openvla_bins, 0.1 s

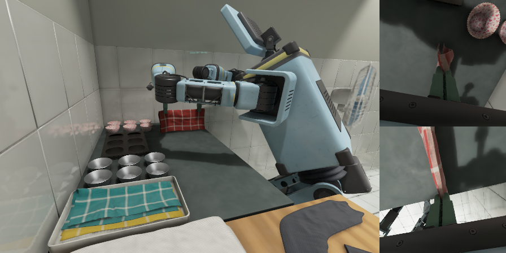R 54 -98 1054, -3 95 31, -28 -31 91, 2. L -136 -85 1001, -3 95 31, -27 -30 91, 2. Base. Camera 357, 3 -95 -30

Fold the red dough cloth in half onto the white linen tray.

127 130 132 128 128 128 1 127 130 132 128 128 128 0 128 128 128
